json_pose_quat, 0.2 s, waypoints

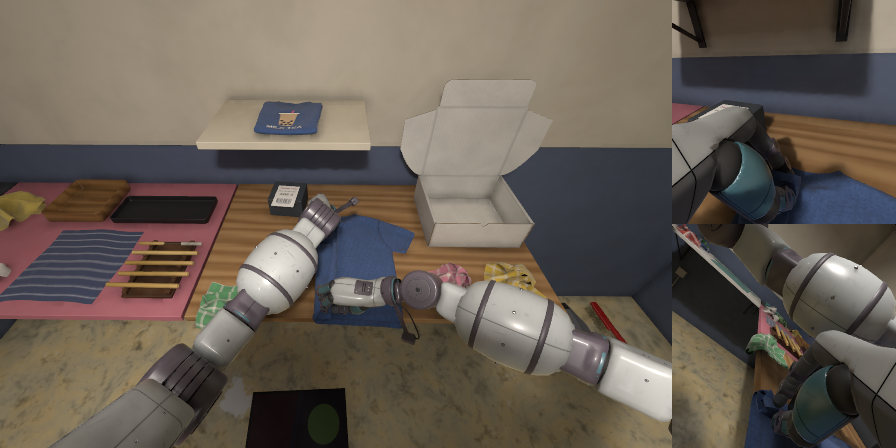R 589 12 814, 25 42 -87, 11 88 46, 6, tips 21 44 153, 30 70 155, 5 72 154. L 909 7 828, 35 -35 -87, -84 -52 -12, 5, tips 20 -45 153, 30 -68 155, 6 -72 154. Base. Head 0 43. Camera 164 0 1505, 73 0 -68, 0 -100 0
{"right": {"position": [0.589, 0.012, 0.814], "rotation": [0.107, 0.084, 0.964, 0.228], "gripper": 0.006, "thumb": [0.021, 0.044, 0.153], "index": [0.030, 0.070, 0.155], "middle": [0.005, 0.072, 0.154]}, "left": {"position": [0.909, 0.007, 0.828], "rotation": [0.069, 0.837, -0.483, 0.247], "gripper": 0.005, "thumb": [0.020, -0.045, 0.153], "index": [0.030, -0.068, 0.155], "middle": [0.006, -0.072, 0.154]}, "base": [0.000, 0.000, 0.000], "head": [-0.001, 0.752]}

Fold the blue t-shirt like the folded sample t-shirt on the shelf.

{"right": {"position": [0.589, 0.011, 0.817], "gripper": 0.027, "thumb": [0.021, 0.034, 0.153], "index": [0.030, 0.082, 0.154], "middle": [0.005, 0.082, 0.154]}, "left": {"position": [0.909, 0.008, 0.829], "gripper": 0.028, "thumb": [0.022, -0.034, 0.152], "index": [0.030, -0.084, 0.155], "middle": [0.006, -0.081, 0.154]}, "head": [-0.003, 0.752]}
